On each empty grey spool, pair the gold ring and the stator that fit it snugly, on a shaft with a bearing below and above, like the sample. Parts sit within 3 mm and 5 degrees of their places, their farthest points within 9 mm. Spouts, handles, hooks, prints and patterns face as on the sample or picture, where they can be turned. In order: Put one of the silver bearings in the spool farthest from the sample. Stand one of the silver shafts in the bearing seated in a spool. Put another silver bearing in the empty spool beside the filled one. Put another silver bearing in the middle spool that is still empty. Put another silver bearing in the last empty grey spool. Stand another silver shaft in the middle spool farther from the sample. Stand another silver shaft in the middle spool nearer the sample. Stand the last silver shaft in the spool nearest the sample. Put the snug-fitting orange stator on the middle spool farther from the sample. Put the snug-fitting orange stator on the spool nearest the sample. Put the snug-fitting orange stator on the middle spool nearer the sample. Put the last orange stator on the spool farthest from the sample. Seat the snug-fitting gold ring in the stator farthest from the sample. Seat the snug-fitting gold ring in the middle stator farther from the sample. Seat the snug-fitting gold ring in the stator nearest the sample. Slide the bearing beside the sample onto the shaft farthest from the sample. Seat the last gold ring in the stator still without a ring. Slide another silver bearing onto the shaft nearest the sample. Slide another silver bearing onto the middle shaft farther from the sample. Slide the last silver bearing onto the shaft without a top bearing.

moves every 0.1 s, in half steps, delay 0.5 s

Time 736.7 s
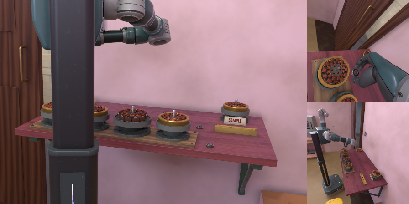C514 R405570611500600500443500582022t514526624i524565625m506563625r490543556l478542551e500513612

hold
hold
hold
hold
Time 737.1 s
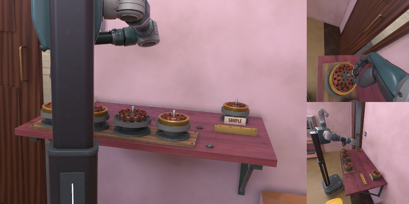C514 R398574607500600500438500578022t514526624i524565625m506563625r490543556l478542551e493516612

R500500498
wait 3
R500522500500500498500
R502544501
R502548500
R500538500
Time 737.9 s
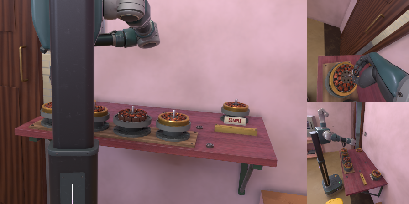C514 R398575607499600500438499578022t514526624i524565625m506563625r490543556l478542551e493517612

R498524499e500508498
R497516497
R497508497500500500500
R499506496
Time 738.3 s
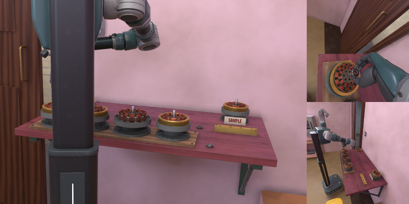C514 R398582608500600500438500578022t514526624i524565625m506563625r490543556l478542551e493520610

R500506498
R500508498
hold
hold
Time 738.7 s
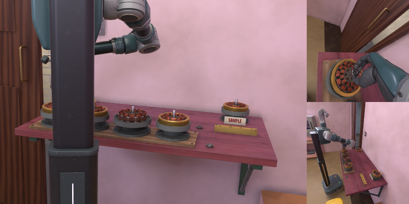C514 R398586608500600500438500578022t514526624i524565625m506563625r490543556l478542551e493522610

hold
R499510496
R499520496
R499524496
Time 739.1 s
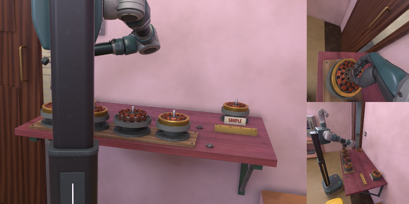C514 R398587608500600500438500578022t514527624i524565625m506563625r490543556l478542551e493523610

R499524496t501509498i499495499m501495498
Rt500503500i500498500m500498500
Rt500499500i500501500m500501500
R500504498t500499500i500501500
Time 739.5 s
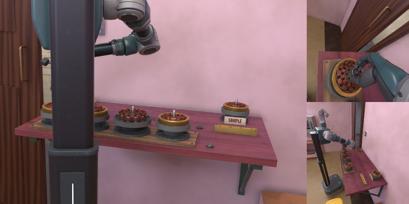C514 R398589608500600500438500578022t514527624i524565625m506563625r490543556l478542551e493524609

Rt500498500i500502500m500502500
Rt500497500i500502500m500502500
Rt500495500i500505500m500507500r500499501l500499501
Rt501497500r500499502
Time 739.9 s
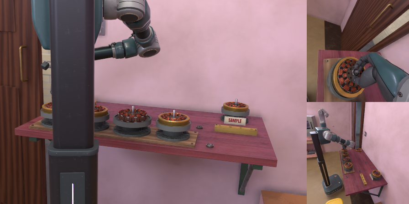C514 R398591608500600500438500578024t514526624i524565625m506564625r490543556l478542551e493525608

Rr500498506l501498505
Rr500499504l501499503
R497498497i500501500r501497504l501499506
R497488497498500499500r500498503
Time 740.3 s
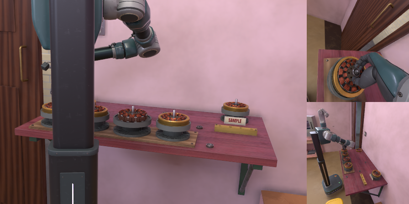C514 R398592608500600500438500578030t514523624i524569625m506568625r490543556l478542551e493526608

R497478497r500499503l500499504
R499480496498500499500r500500502l500500502
Rr500500502e499488504
Rr500501502
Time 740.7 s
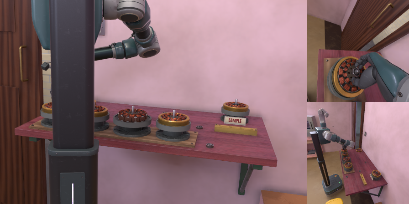C514 R398592608500600500438500578036t515521624i524572625m506572625r490540561l478540555e493526608

hold
hold
hold
R498500499
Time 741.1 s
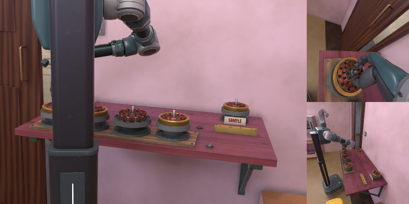C514 R398589607501600498438502578036t515521624i524572625m506572625r490539564l478539559e493523609

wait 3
R499500496t500506500i500495500m500494500
Rt500511500i500489500m500489500
Rt500512500i500488500m500488500
R500500498t500503499i500499499m500498499
Rt501510497i499497498m500495497r500500498l501500498
Rt502519492i498493496m500490494r500500497
